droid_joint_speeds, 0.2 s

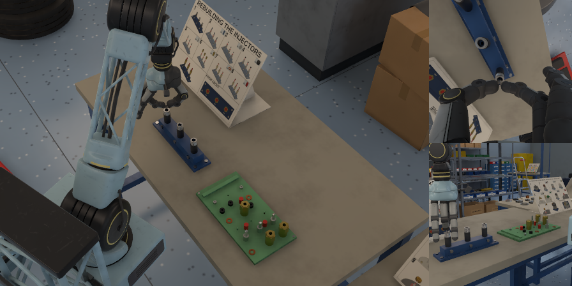R joints -9 31 18 111 -14 41 -97, 614 245 115, -2 0 -100, -68 73 1, 4, tips 0 -16 158, 30 95 176, 0 11 161, -30 95 176. Torso joints 524. Camera -392 -682 1434, 54 39 -74, 58 -81 0

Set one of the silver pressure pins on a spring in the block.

[-0.02, 0.00, -0.02, 0.06, -0.03, -0.11, 0.04, 1.00, 0.000, 0.000, 0.000, 0.000, 0.000, 0.000, 0.000, 0.000, 0.000, 0.000, 0.000, 0.000, 0.000]
